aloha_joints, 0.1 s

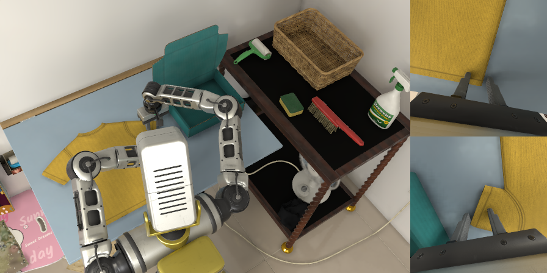R joints 112 31 -121 77 -67 77 -143, 532 -199 17, 1 0 -100, -2 100 0, 40. L joints 116 -12 -103 96 -66 71 -78, 276 -130 16, 0 0 -100, 1 -100 0, 36. Torso joints 220. Base. Camera -394 256 1460, 45 -35 -82, -53 -85 7
[2.016, -0.208, -1.796, 1.683, -1.152, 1.234, -1.360, 0.33, 1.959, 0.540, -2.106, 1.351, -1.172, 1.337, -2.490, 0.36, 0.220, 0.000, 0.000, 0.000]

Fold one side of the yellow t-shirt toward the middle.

[2.011, -0.210, -1.801, 1.684, -1.157, 1.229, -1.357, 0.33, 1.953, 0.540, -2.107, 1.352, -1.175, 1.332, -2.489, 0.36, 0.220, 0.000, 0.000, 0.000]
